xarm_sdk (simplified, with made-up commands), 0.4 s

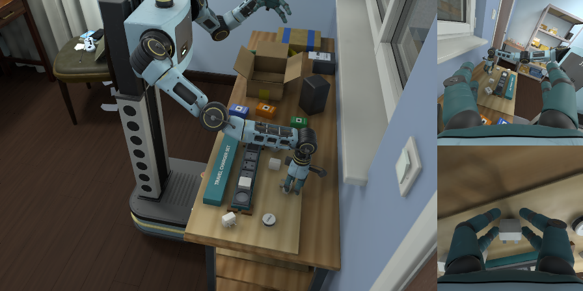R 592 -291 52, -2 -1 -100, -30 -96 1, 28, tips 19 -22 130, 19 22 130, -19 27 131, -19 -27 131. L 408 251 457, 12 -99 -7, -94 -13 33, 112, tips 19 66 131, 19 -66 131, -19 -66 131, -19 66 131. Base. Camera 500 -1156 1045, -16 71 -69, 98 22 0
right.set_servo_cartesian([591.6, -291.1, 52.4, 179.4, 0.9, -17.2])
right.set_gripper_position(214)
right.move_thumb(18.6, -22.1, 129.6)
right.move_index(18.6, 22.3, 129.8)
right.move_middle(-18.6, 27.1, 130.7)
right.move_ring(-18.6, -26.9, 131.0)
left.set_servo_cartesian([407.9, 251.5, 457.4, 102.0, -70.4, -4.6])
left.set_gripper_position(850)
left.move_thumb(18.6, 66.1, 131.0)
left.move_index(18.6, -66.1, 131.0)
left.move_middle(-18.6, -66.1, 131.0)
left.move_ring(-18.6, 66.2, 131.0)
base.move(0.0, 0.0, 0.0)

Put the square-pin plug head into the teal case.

right.set_servo_cartesian([591.0, -291.1, 65.9, 179.5, 0.9, -17.3])
right.set_gripper_position(277)
right.move_thumb(18.6, -25.9, 131.1)
right.move_index(18.6, 26.6, 131.4)
right.move_middle(-18.6, 25.0, 131.2)
right.move_ring(-18.6, -26.2, 131.3)
left.set_servo_cartesian([407.8, 251.5, 457.4, 102.4, -70.5, -4.9])
base.move(0.0, -0.1, 0.0)
